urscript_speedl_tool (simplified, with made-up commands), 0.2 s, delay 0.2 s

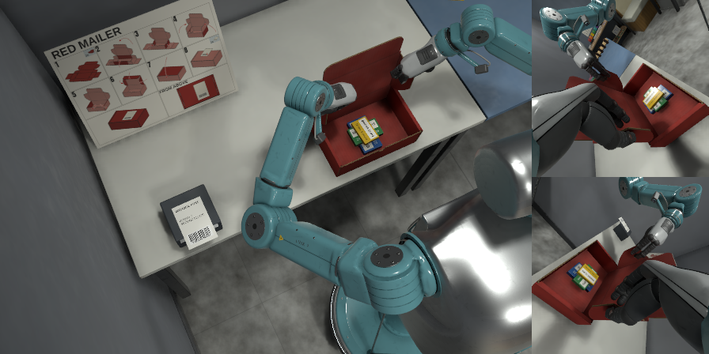R 342 1151 679, -9 97 21, -93 -1 -37, 15, tips 15 21 125, 21 51 125, 4 51 125. L 162 1151 597, -10 97 21, -89 1 -46, 18, tips 15 -19 124, 21 -52 126, 4 -53 125. Base. Camera 2122, 0 94 34, 100 0 0

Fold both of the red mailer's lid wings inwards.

right: speedl(in_tool([0.015, -0.001, 0.009, -0.01, -0.19, 0.00]), a=5)
right: rq_move(255)
right: set_thumb([-0.001, 0.017, -0.004])
right: set_index([-0.001, -0.014, -0.002])
right: set_middle([0.000, -0.012, -0.002])
left: speedl(in_tool([0.015, -0.001, 0.007, 0.00, -0.19, 0.00]), a=5)
left: rq_move(255)
left: set_thumb([0.001, -0.026, -0.010])
left: set_index([-0.005, 0.019, -0.010])
left: set_middle([0.000, 0.008, -0.006])
set_base([0.000, 0.000, 0.00])
